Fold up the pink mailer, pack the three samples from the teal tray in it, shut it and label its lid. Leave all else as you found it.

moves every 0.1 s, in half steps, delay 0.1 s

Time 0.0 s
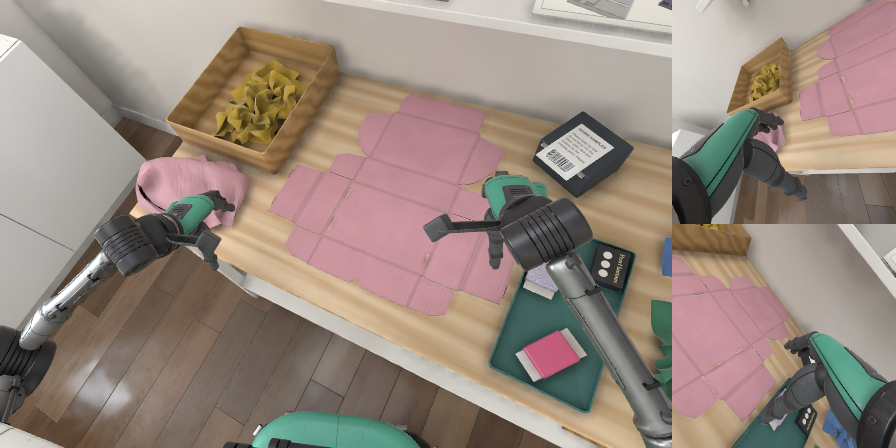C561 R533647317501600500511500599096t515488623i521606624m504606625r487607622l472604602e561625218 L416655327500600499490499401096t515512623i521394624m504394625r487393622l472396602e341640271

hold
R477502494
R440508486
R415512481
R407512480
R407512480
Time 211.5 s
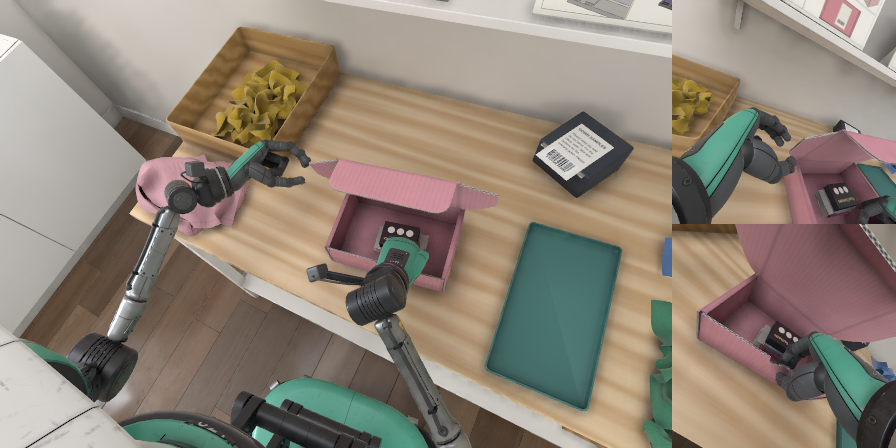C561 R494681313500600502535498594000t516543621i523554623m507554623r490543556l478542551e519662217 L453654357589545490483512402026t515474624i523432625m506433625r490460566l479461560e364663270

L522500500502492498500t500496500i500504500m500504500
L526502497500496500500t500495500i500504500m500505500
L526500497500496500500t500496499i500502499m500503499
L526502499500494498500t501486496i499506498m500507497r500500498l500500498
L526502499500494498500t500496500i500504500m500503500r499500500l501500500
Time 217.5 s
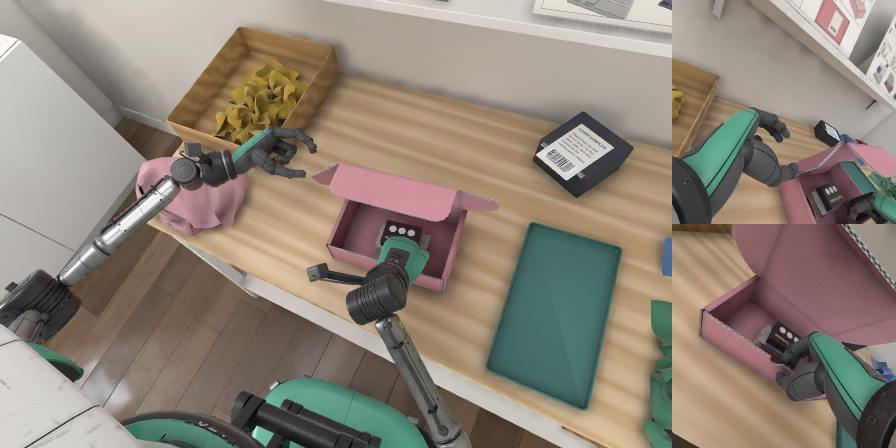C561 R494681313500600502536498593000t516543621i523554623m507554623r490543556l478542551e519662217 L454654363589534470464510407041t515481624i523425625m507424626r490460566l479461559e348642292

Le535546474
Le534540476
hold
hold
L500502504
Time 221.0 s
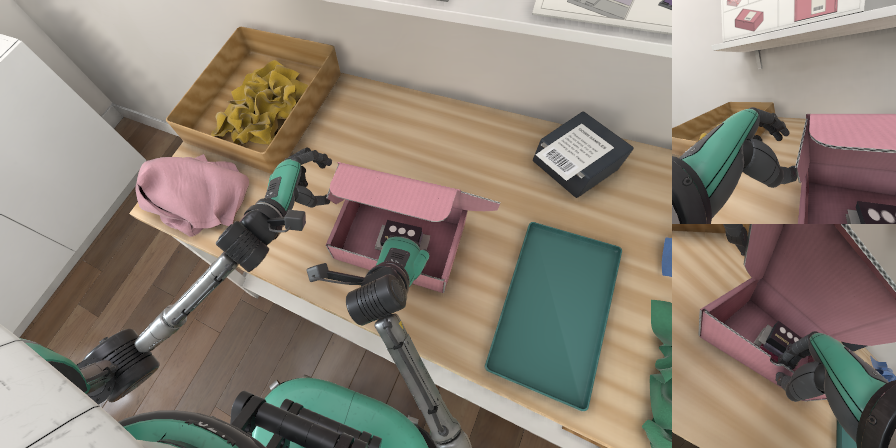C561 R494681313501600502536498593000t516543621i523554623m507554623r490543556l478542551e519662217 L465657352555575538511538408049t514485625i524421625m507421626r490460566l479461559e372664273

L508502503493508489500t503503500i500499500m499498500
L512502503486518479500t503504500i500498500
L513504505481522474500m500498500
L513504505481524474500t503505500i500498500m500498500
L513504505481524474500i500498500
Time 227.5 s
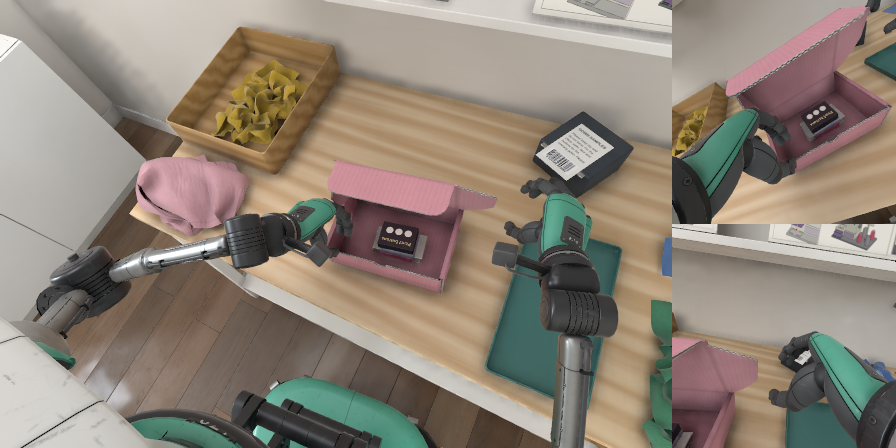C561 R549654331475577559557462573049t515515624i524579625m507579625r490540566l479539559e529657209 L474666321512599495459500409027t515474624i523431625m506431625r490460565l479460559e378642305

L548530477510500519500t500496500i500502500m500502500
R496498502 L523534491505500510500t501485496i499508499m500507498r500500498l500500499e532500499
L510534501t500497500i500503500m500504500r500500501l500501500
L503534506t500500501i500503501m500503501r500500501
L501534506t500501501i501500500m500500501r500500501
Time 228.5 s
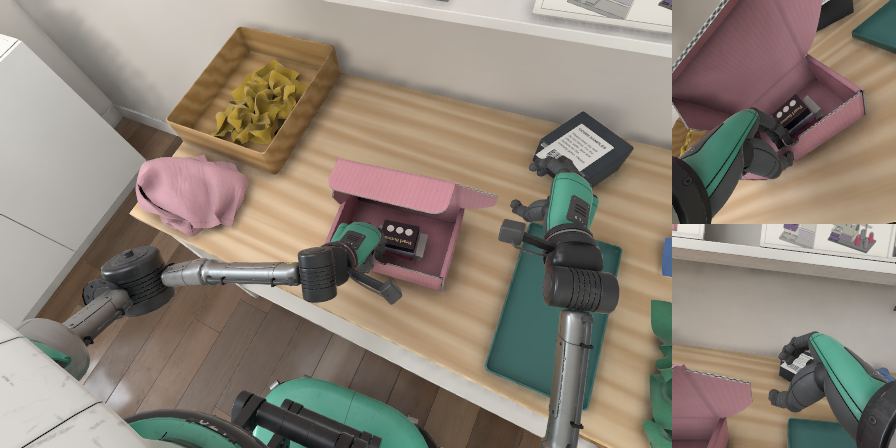C561 R551653335476575562559460570049t515515624i524579625m507579625r490540566l479539559e529657211 L482679318500600500459500409005t516461622i523441624m506441624r490460563l479460557e387644303

L500506500t500494498i499503499m500503499
Lt500494498m500503499l500499499
Lt501494498i500503499m500503499
Lt501493498i500504499r500499499
Lt501492497i500505499m500504499
Lt501491497i499505499l500500499
Lt501489496i499506498m499505498
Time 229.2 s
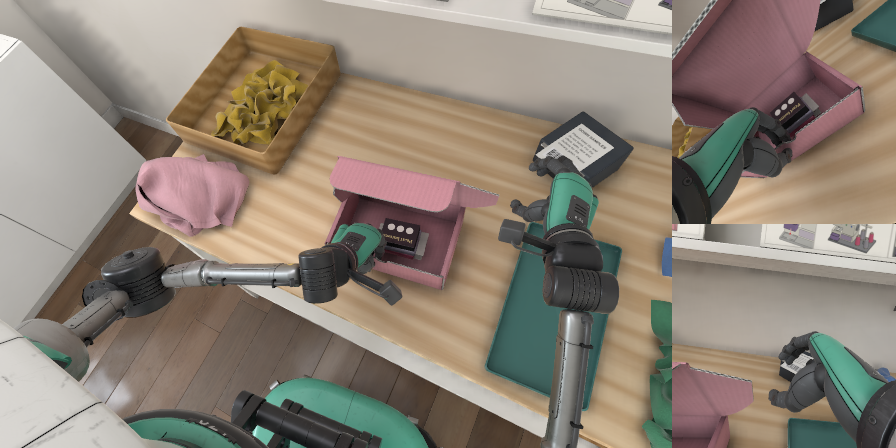C561 R551653335476575562559460570049t515515624i524579625m507579625r490540566l479539559e529657211 L482680318500600500459500409000t516457621i523443624m506444623r490459561l478460555e387644303

R494500505500498500500 L500506500t501488496i499507498m499506498r499500499
R485502512500496500500 L500514500t501486495
R478502517500496500500 L500520500t502485494i499508497m500507497
R474502519500496500500 L498528500t502483493i499509497m500508497r500499499l501500499
R477504511 L498530500
R483506492498502500500 Lt502482492m499508497
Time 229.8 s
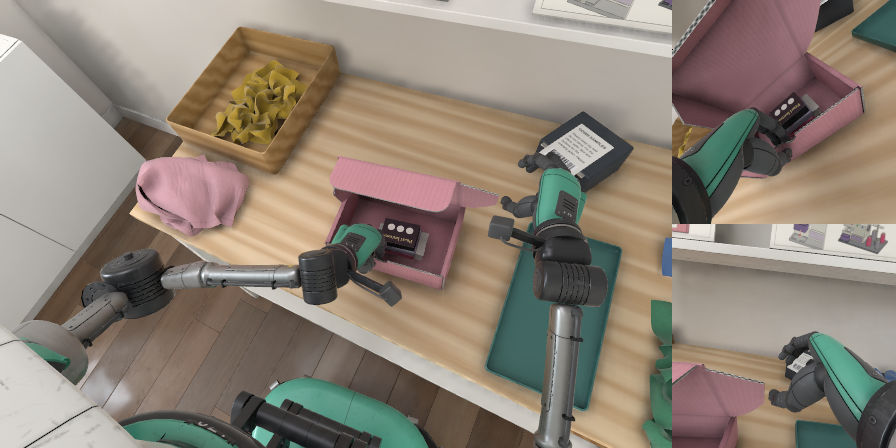C561 R546653338475575562557460572049t515515624i524579625m507579625r490540566l479539559e528658214 L482681318501600501459501409000t516457622i523444624m506445623r490458560l478460554e387645302

R485508477498508502500t501499500 Lt502481491i498510496m499509496r500500499
R483508472500516502500 Lt503480490
R485506477500516502500t503497500 Lt503479490i497511496r500500499l500499499
R491504489t504497501 Lt503478489m500510495
Rt506496501
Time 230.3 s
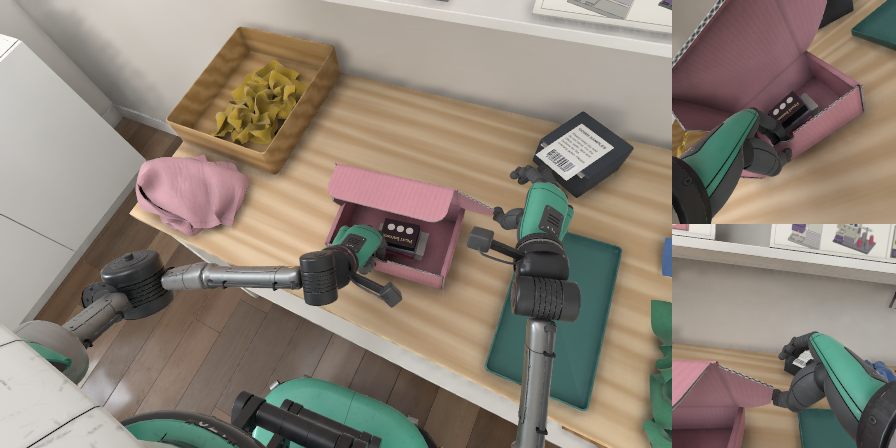C561 R543654333480575563563460567047t511517624i524579625m507579625r490540566l479539559e521662209 L483681318501600501459502409000t515457622i523445624m506445623r490458558l479459553e387645303

Rt507495501 Lt504476488i498512495m499511495r500499499
R498500502
R500500502500510502500t508494500 L498522500t504474487i499513494m499512495l500500499
R502498500500524504500t508494500 L498526500t504473486i499514494m500512494r500500499
R502500498501534506500t508494500 L498528500t505472485
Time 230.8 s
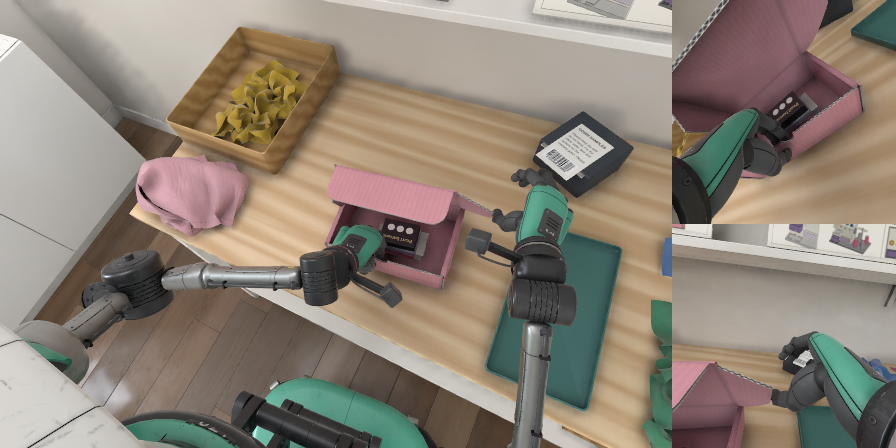C561 R544655332483575564566461564049t513516624i524579625m507579625r490540566l479539559e517663211 L483682318501600501459502409000t515457622i523445624m506446623r490457558l478459552e387645302

R502500498501538506500
R496502496500530504500t508494501e453516513 Lt504470483i496514493m499513493r500499499
R485502494t509494501e483506494
R477504490e494502483
R471504489500502502500e486504481
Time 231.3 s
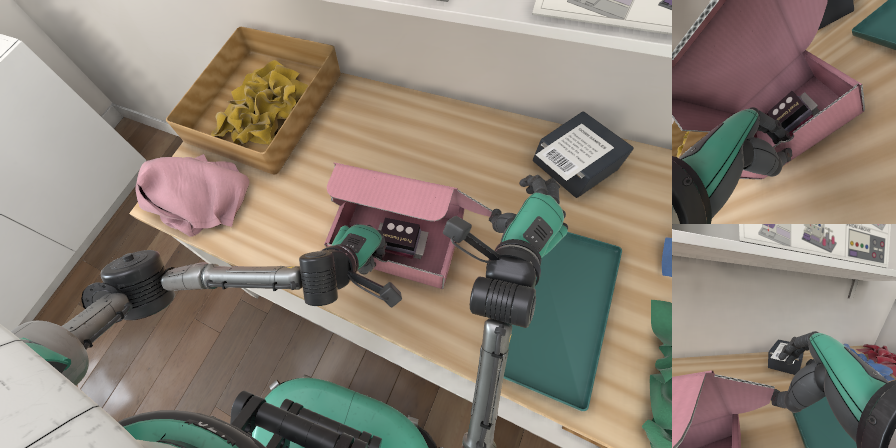C561 R543655330496574567580462547049t514515624i524579625m507579625r490540566l479539559e508667211 L483682319501600502459502409000t516457621i522445624m509446622r490457556l478459552e387645302

R475504491t508494500
hold
R496502502t504497500
Rt503499500
Rt502500500
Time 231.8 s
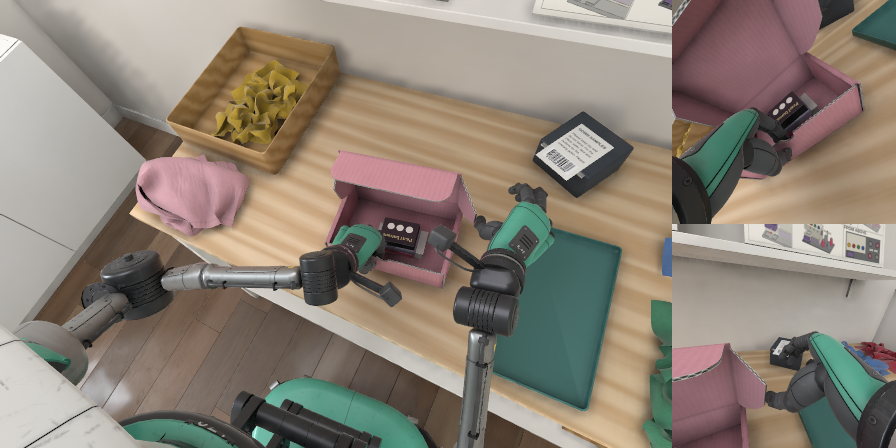C561 R539655328496574567580462546054t519511625i524579625m507579625r490540566l479539559e506667210 L483682319501600502459502409000t516456621i522444624m509445622r490457556l478459552e387645302

R493502507500494502500t500500499i500501500m500501500
R479500512500482502500
R467502514500474502500t500499500
R463502514499474506500t501499500
R467504512500478514500t501499500i500501500
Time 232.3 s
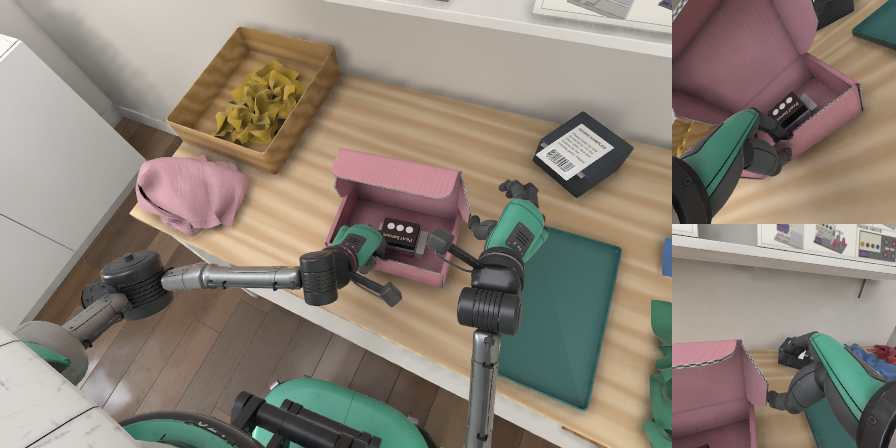C561 R534655330486574566574463557053t516512624i524580625m507580625r490540566l479539559e511666208 L483682319501600502459502409000t516456621i522444624m509445622r490457556l478459552e387645302

R477504511500480520500t501499500
R485504510501480528500t501498500i500501500m500501500
R491504509499480532500i500501500
R493504509500480534500t501497501i500501500m500502500
R493506509500480534500i500501500
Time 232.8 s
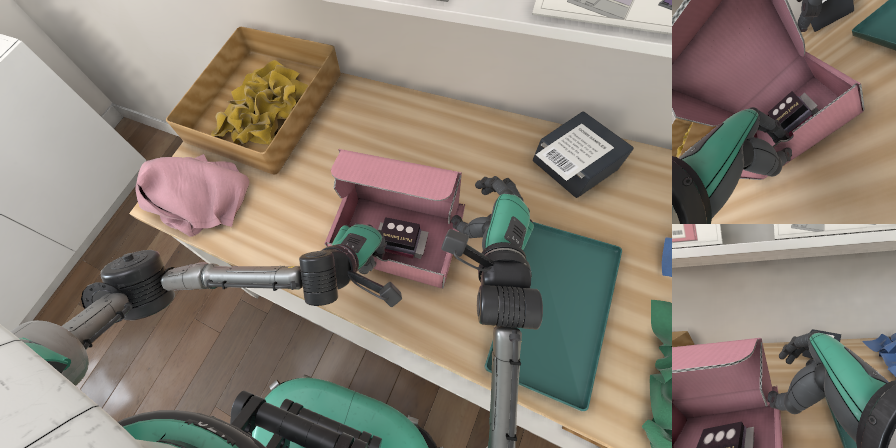C561 R528656332459567561568478570054t515512624i524581625m507581625r490540566l479539559e519663208 L483682319501600502459502409000t516456621i522444624m509445622r490457556l478459552e387645302

R491506511501478532500t501499501i500499500m499500500
R489506513501478532500i500499500m500499500
R488506517503476532500t501501500
R488506519503476532500t501507499i500497500m500496499r500500499
R488506519503480528500t501518497i499492499m500492498r500500497l500501498
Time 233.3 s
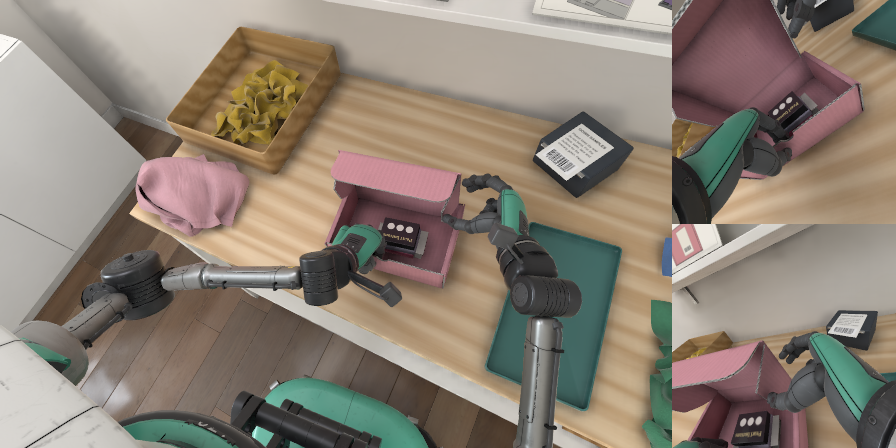C561 R524656334430550551557495582054t514511625i524581625m507581625r490540566l479539559e524660212 L483682319502600502459502409000t516456621i522444624m509445622r490457556l478459552e387645302

R488504517502484522500t503531493i499484498m499485496l501500497
R488502515502486516500t503532492i499485497m500485496r500500497
R484502516499488512500t504539488i499482496m500481495r500500497l501500498 L498526496
R482500516497490510500t506540488r500500497l500500498
R479500514497490508500t507540487i498484497r500500497l500500498
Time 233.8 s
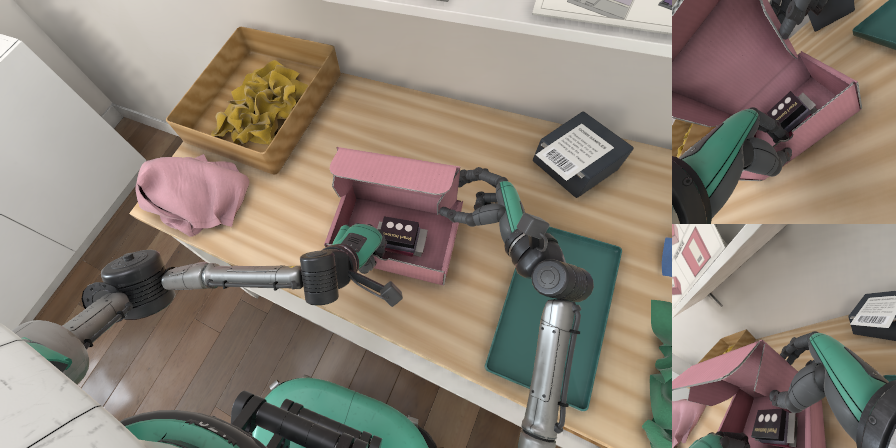C561 R521656337418537543546502589047t512515624i524575625m507579623r490540562l479539556e524659218 L483682319501600502460502409000t516456621i522444624m509445622r490457556l478459552e387645303

R481502512497492508500t508541487i498485497r500500497l500500498
R483502510497494506500t509541487l500501498
R485502508
R485502508t510540487r500501498l500501498
R487502507496496502500
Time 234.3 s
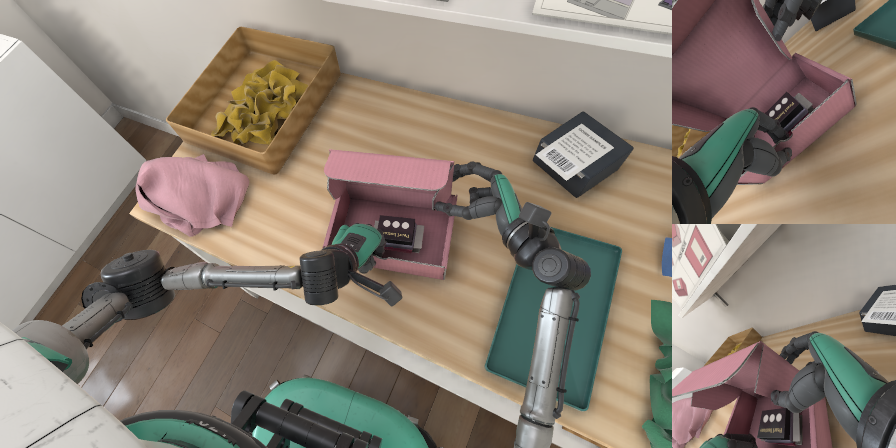C561 R519655339415534539543504590046t511516624i523575625m507579623r490540558l479540553e524659221 L483682319501600502460502408000t516456621i522443624m509445622r490457556l478459552e387645302

R487502507
R489502507496496502500t510539487m498481496r499501499l500501499
R493502507t503524490i499484497m499481496
R495502507496498500500t500513495i499485496m499481495r499502499
R493500507496498500500t500513495m499481495
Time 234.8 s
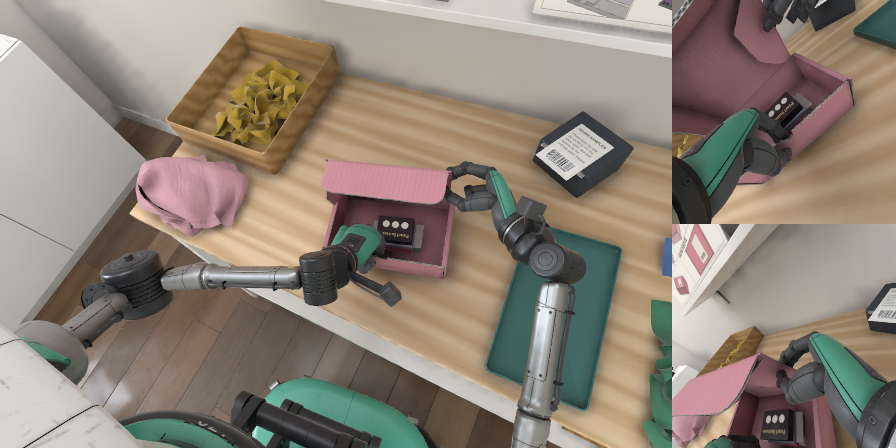C561 R518655341414534537541505591002t517545617i522559622m506565622r490541556l478541551e524658223 L482682319501600502460502408000t516456621i522443624m509445622r490457556l478459552e387645302

R493500507t501517493i499488496m499482494
R491502507498496500500t502519491m499482494
R489502509t503521490i499489496m500482493
R489502509496498502500t503522489i498488496m500481492
R489502507496498502500m500480492
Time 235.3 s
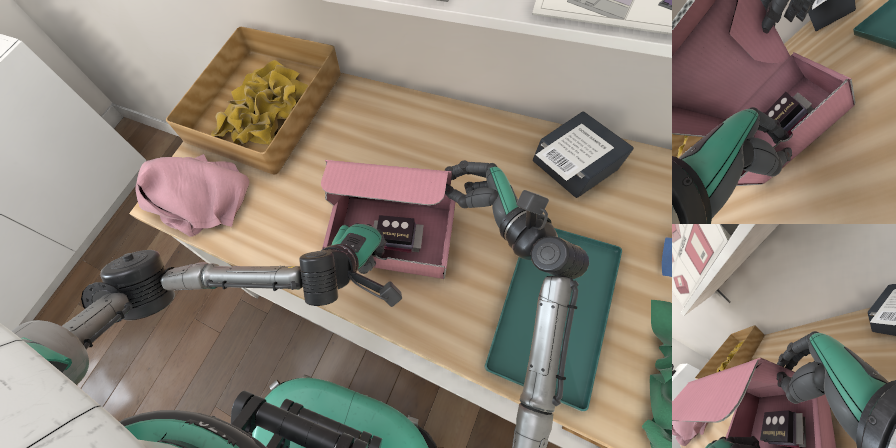C561 R518654342413534536540506591000t515544619i523556622m506562623r490542556l478542551e525658225 L482682319501600502460502408000t516456621i522443624m509445622r490457556l478459552e387645302

Rt503523489i498487495
hold
Rt504524488i498486495m495481491
hold
hold
Rm494480490
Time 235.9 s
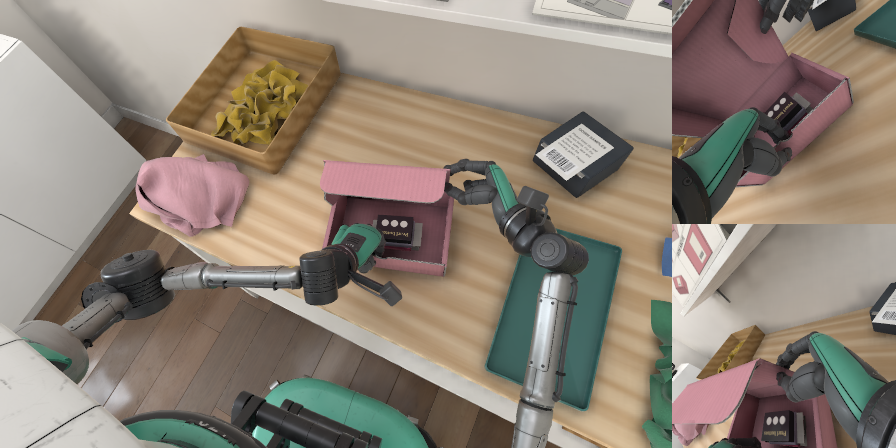C561 R518654342413534535540507592000t515544620i524555624m511560624r490542556l478542551e525657225 L482682319501600502460502408000t516456621i522443624m509445622r490457556l478459552e387645302

R488504501t504520491i497489495m494482491
R488506501502494498500t503516493i497491496m495484492
R488506499502490498500t503509497i499496498m499491496
R490508499502490500500t503500500i501501500m504498499
R490506499502490500500t503499500i501502500m502500500 L499522492t503477489i499513495m497510496l500499499
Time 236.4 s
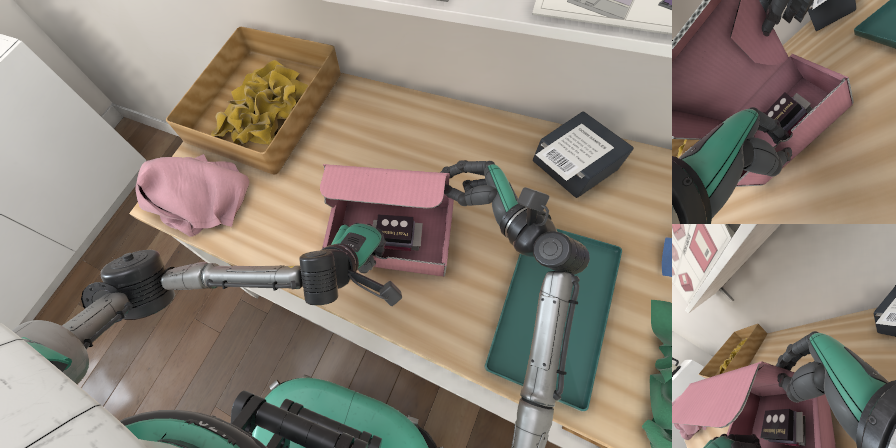C561 R517654342412534532536505593000t513543621i524555624m509561625r490542556l478542551e525657226 L482682319501600502460502408000t516456621i522443624m509445622r490457556l478459552e387645302

R490506499502490498500t502498500i500502500m501501500 L499516492t502482492i499511496m497508497
R492506499504490498500t502500499i500501500 L499512494t501491496i500506498m499504498
R494506499504490500500t502500499i500501500m501500499 L499506494t500501500i499501500m501500500l500501501
R496506496504490500500t502493501i500507500m501505499r500499502l500499501 L499500494i499500500
R498504496502492498500t502488503i500510501m500506500r500499504l500499503 L500494496t500501500i499499500m501499500
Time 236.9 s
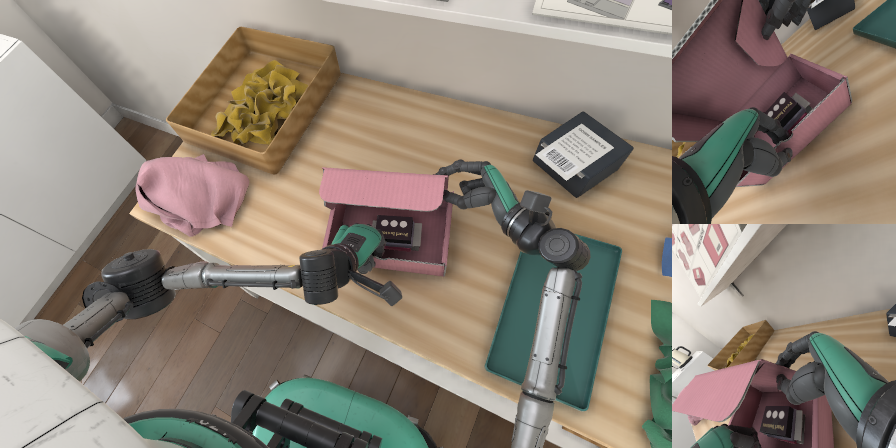C561 R516656341409533525527501596009t514539621i525560624m511565625r490542556l478541551e525657228 L482681318500600501460501409000t516458622i522442625m508444623r490457556l478459551e387645302

R505502493502492498500t503485503i500511501m498506500 L500480498i500500499
R521504488502494498500t502485503i499508501m496506500r500499507l501499506 L502462500t500500499i500499499m501498499e505484513
R538506482t502485502i499505500m496506500r500499505l501499504 L500450500t500506500i500494500m501494500r500501501l501500501
R552506476t500493501m498503500r500499505l500500503 L498450498t499513501i501489501m501491501r500502503l500500503
R561504473499496492500t499499500i500502500m499501501r500500502l500500502 L480456498t499512502i501492501m499493502r500501503
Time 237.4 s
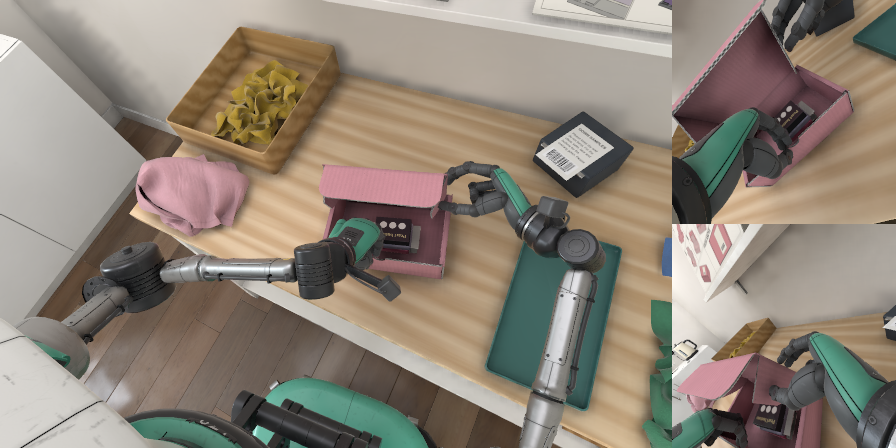C561 R523657337409534522523500597041t517517625i524572625m506575625r490540564l478540557e527655227 L482672318500600500459501409012t516464622i522436624m509438623r490458557l478459553e388642305

R567502471496492480500m500499501r500500502 L450468499502502500500t499511502i501494501m499493502r500503504l500500503
R563494469495492470500t499501500i500503501m500501501 L430478502506506497500t500507501i501495500m499495501r500501506l501502504
R551484470495494468500m500501500 L424484502506512497500t500505501i500498500m498495501
R535472474497500470500t500497500i500505500m500503500l501499501 L430486508504522498500t500504500i500498500m498496500r500500504l501501503
R522462478499506474500 L441488512504530498500e405470498
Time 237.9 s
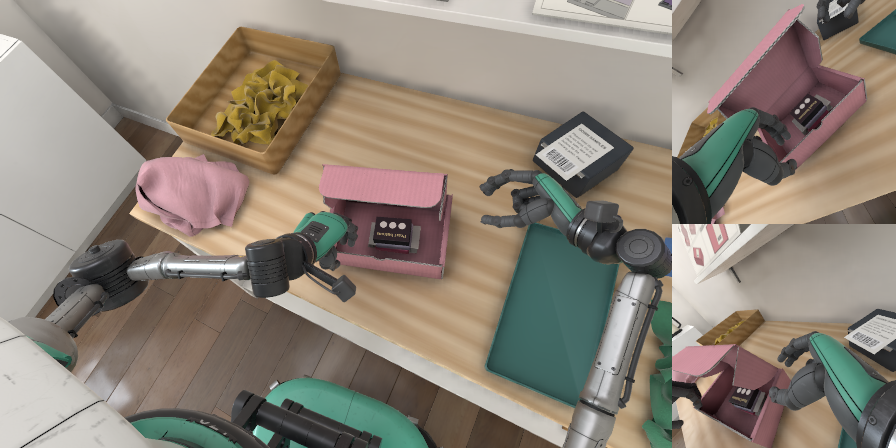C561 R537654330418554517519498598042t515518625i524575626m506576626r490540566l478539559e537649225 L466666319503600504451505413032t515476624i523429625m507430625r490460565l478461558e370640305

R510454479500510478500t500496500i500504500m500504500 L447490516504534498500t500503500i500498500m500497500l500500502e407462494
R506448481502512480500t500496500i500503500m500504500 L449490516504536498500r500500501l500500501
R502444482502512480500t500496500i500504500m500504500 L449492514504538498500t500503500i500498500m500498500
R498446482502512480500t500496500i500504500m500504500 L449494514504538498500
R494446485502512480500t500496500m500503500 L451498513502536496500t500503500i500497500m500497500
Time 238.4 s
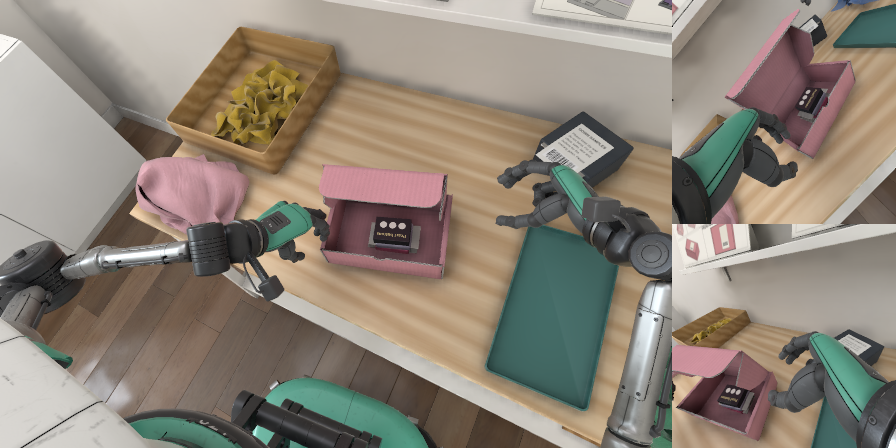C561 R540642325432569525528493596054t515513625i524582625m506581626r490540566l479539560e542645217 L453664323507600507426509433039t515480624i523427625m506426625r490460566l478461560e347629301

R489450489504510477500t500495500i500504500m500504500 L453502511502536496500
R481454492503508475500t500496500i500504500m500504500 L457506509503536494500t500503500i500496500m500496500
R475454495503508474500t500495500i500505500m500505500 L459510509503536492500
R470456497503506472500t500496500i500504500 L458514507501536492500t500504500i500496500m500497500
R468456499503506472500t500495500i500504500m500505500 L458516507501536494500m500498500
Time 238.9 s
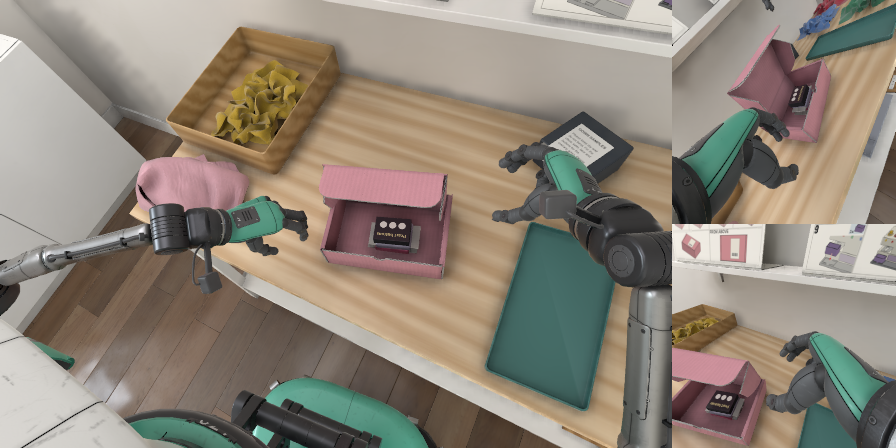C561 R535630324452582532533483593066t515506625i524588626m507588626r490540566l479539560e546641215 L442665325514599506409515461047t514484624i523422625m506422625r490460566l478461560e331617293

R466456502503506472500t500495500i500504500m500504500 L458516507503536494500t501505500i500496500m500496500
R464458502503506472500t500495500i500505500m500505500 L458516507503536494500
R472468501502504478500i500503500 L468512505501528494500
R486482500 L484506504
L496502500
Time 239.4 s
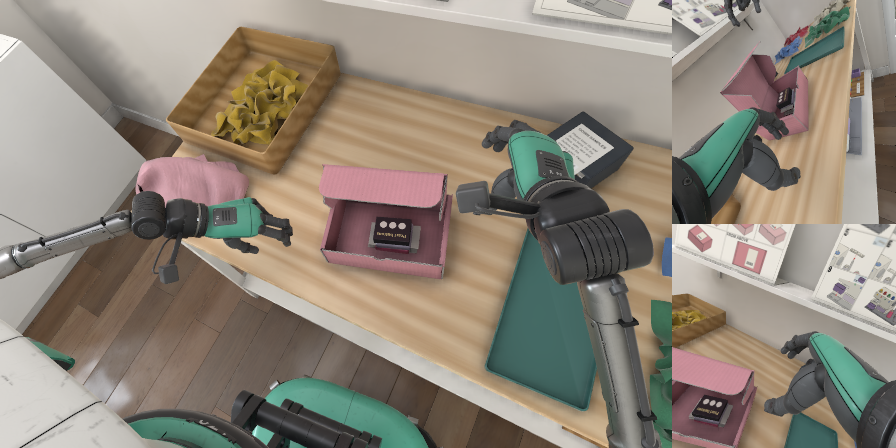C561 R529621324471589535532474591078t515500625i524593626m507593626r490540566l479539560e549636218 L434669327521598503403521485055t515488624i523418625m506418625r490460566l478461560e326611289

R500500500500500500500
hold
hold
R500500500
hold
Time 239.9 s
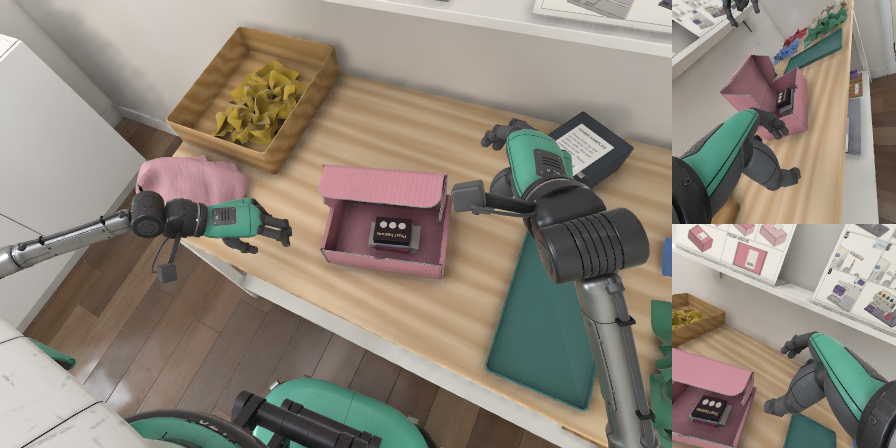C561 R529621324471589535532474591078t515500625i524593626m507593626r490540566l479539560e549636219 L434669326521598503403521485055t515488624i523418625m507418625r490460566l478461560e325611289

R500502500 L500498496
L500496496
hold
hold
R500500502
hold
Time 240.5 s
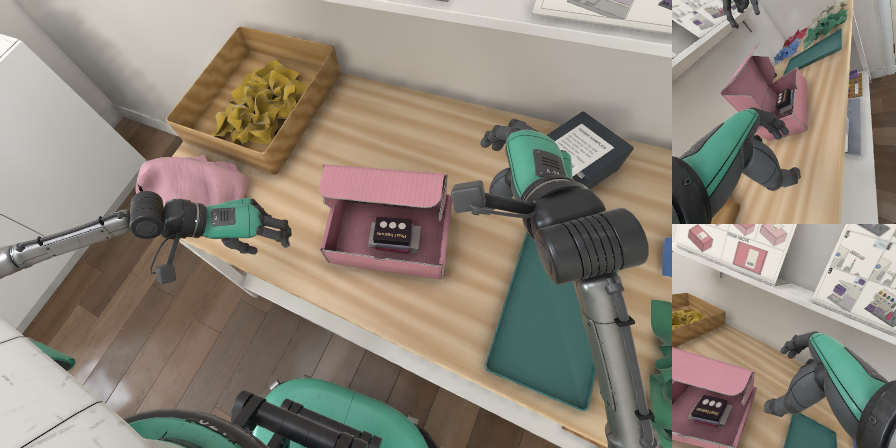C561 R529621324471589535532474591078t515500625i524593626m507593626r490540566l479539560e549636219 L434668326520598503403521485055t515488624i523418625m507418625r490460566l478461560e325611289

Lt509495501i501493500m500498501
Lt538475496i501480498m500483503r500502510l500500502
Lt553452482i502458487m499457497r497481544l498496524
Lt544433464i502449475m498439481r493432551l489466544
Lt507430454i501464479m498449476r493399522l485428531
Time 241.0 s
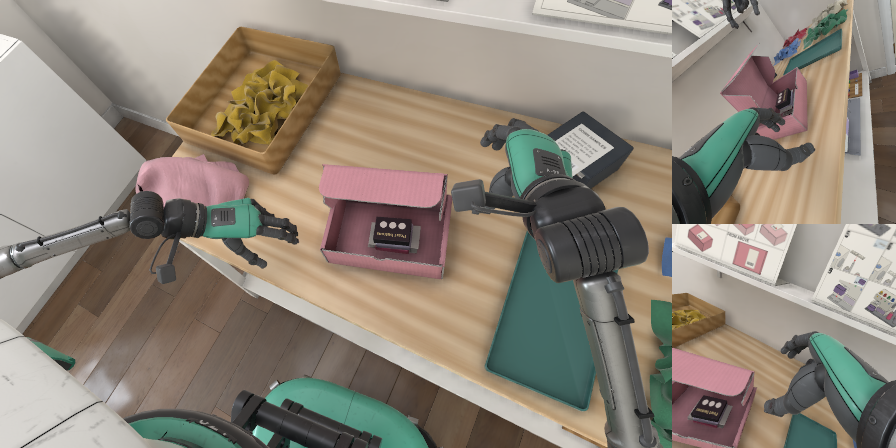C561 R529621325471589535532474591078t515500625i524593626m507593626r490540566l479539560e549636219 L434668326520598503403521485054t570446609i526378614m506377623r488443610l477457585e325611289

Lt488451465r495418494l484421502
Lt483475482i501492492m499489490r499460482l487449483
Lt494493494r500490492
Lt495497499r500492492l499495494
Rt500499500i499502500m499497499
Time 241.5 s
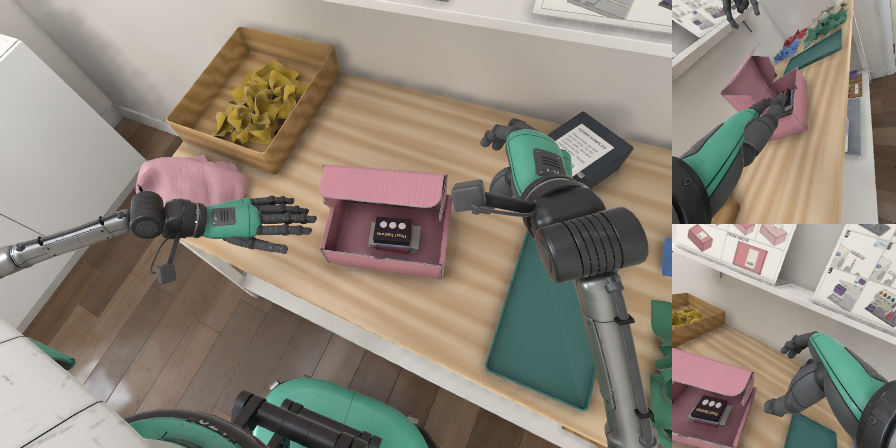C561 R529621324471589535532474591078t515500625i524593626m507593626r490540566l479539560e549636219 L434668326521598503403521485031t558398574i527357597m504347603r483359602l461378586e325611289

Rt500496500i497506500m498478493
Rt500492499i494510499m498460477
Rt500490498i493510498m500458460
Rt500492498m502473457
Rt500495499m502489472
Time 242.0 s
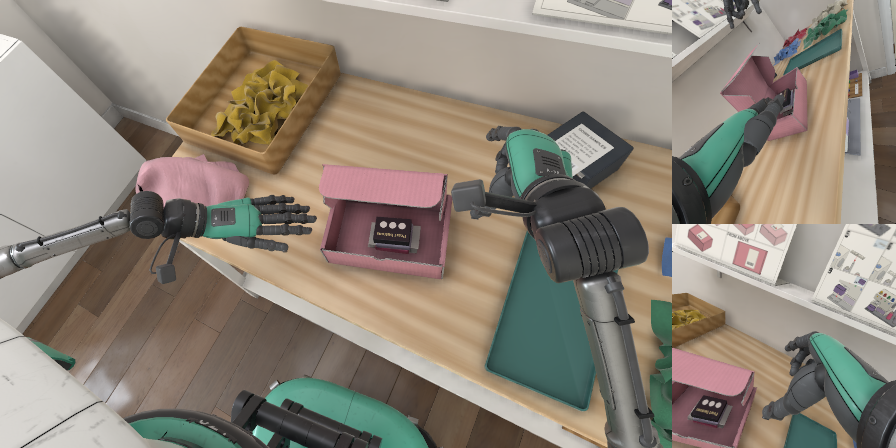C561 R529621324471589535532474591070t515490623i516605624m506546587r490540566l479539560e549636219 L434668326520598503403521485029t555396575i527357597m504347602r483355597l461377585e325611289

Ri499501500
Rm500499497
hold
Rm500500499
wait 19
R478498504501500492500t500509501i499495501 L510526499500510500500
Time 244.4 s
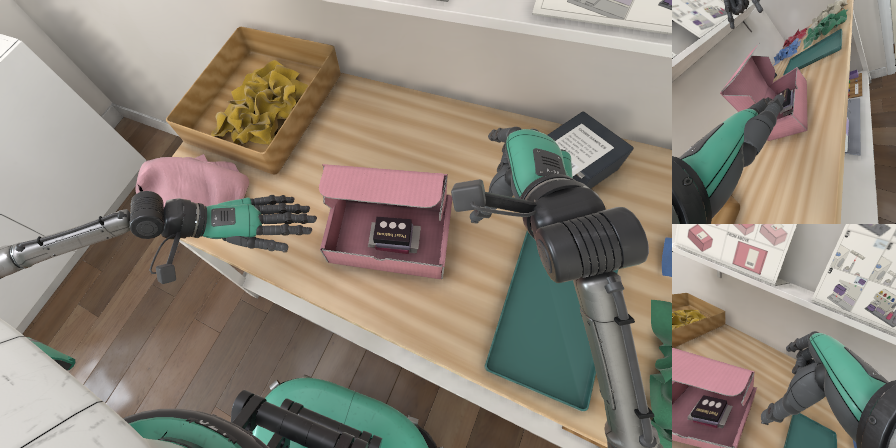C561 R529621325471589535532474591071t515488623i516604624m506544574r490540566l479539560e549636219 L434668326520598503403521485029t555396575i527357597m504347602r483355597l461377585e325611289

R459498509500500486500t500510501 L518552498500520500500
R447500514500500482500t500509501i500495501 L520560500500520500500
R447500514502502482500t500507500i500497499 L514552502500514500500
R447500512502502482500t500506501i500499500 L508542503
R449498512502500482500t500516501i500491501m500500497r500500498l500501498 L504534502
